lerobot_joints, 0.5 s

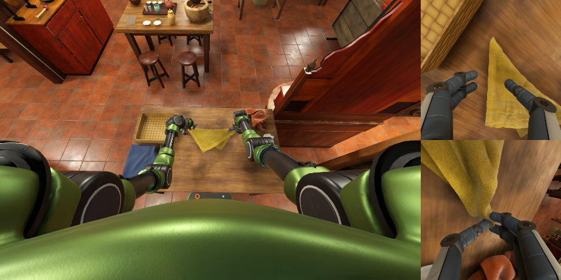R joints -4 29 34 -10 -74 -10, 632 -202 843, 47 4 -88, 82 34 46, 0, tips 0 -9 142, 12 6 145, -12 3 146. L joints -1 11 66 42 -53 101, 590 154 884, 15 0 -99, 52 -85 8, 47, tips 0 33 145, 12 -31 146, -12 -31 146. Torso joints 830. Base. Head 0 66. Camera 95 0 1813, 41 0 -91, 0 -100 0
{"right_j1.pos": -3.9, "right_j2.pos": 29.0, "right_j3.pos": 34.0, "right_j4.pos": -10.4, "right_j5.pos": -73.7, "right_j6.pos": -9.9, "right_grip.pos": 0, "right_thumb_x.pos": 0.0, "right_thumb_y.pos": -8.5, "right_thumb_z.pos": 142.4, "right_index_x.pos": 11.5, "right_index_y.pos": 6.3, "right_index_z.pos": 145.0, "right_middle_x.pos": -11.5, "right_middle_y.pos": 3.2, "right_middle_z.pos": 146.2, "left_j1.pos": -0.9, "left_j2.pos": 11.5, "left_j3.pos": 65.9, "left_j4.pos": 42.4, "left_j5.pos": -53.0, "left_j6.pos": 100.8, "left_grip.pos": 37, "left_thumb_x.pos": 0.0, "left_thumb_y.pos": 32.6, "left_thumb_z.pos": 145.2, "left_index_x.pos": 11.5, "left_index_y.pos": -31.1, "left_index_z.pos": 146.4, "left_middle_x.pos": -11.5, "left_middle_y.pos": -30.9, "left_middle_z.pos": 146.4, "t1.pos": 830.1, "forward.pos": 0.0, "left.pos": 0.0, "turn_left.pos": 0.0, "pan.pos": 0.0, "tilt.pos": 65.8}

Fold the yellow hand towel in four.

{"right_j1.pos": -3.9, "right_j2.pos": 29.0, "right_j3.pos": 33.9, "right_j4.pos": -10.4, "right_j5.pos": -73.6, "right_j6.pos": -9.9, "right_grip.pos": 0, "right_thumb_x.pos": 0.0, "right_thumb_y.pos": 18.5, "right_thumb_z.pos": 125.3, "right_index_x.pos": 11.5, "right_index_y.pos": -15.6, "right_index_z.pos": 133.0, "right_middle_x.pos": -11.5, "right_middle_y.pos": -21.5, "right_middle_z.pos": 131.1, "left_j1.pos": -2.6, "left_j2.pos": 9.7, "left_j3.pos": 70.2, "left_j4.pos": 42.3, "left_j5.pos": -68.9, "left_j6.pos": 84.6, "left_grip.pos": 37, "left_thumb_x.pos": 0.0, "left_thumb_y.pos": 32.4, "left_thumb_z.pos": 145.2, "left_index_x.pos": 11.5, "left_index_y.pos": -31.3, "left_index_z.pos": 146.3, "left_middle_x.pos": -11.5, "left_middle_y.pos": -30.8, "left_middle_z.pos": 146.4, "t1.pos": 830.1, "forward.pos": 0.1, "left.pos": -0.1, "turn_left.pos": 0.0, "pan.pos": 0.1, "tilt.pos": 65.8}
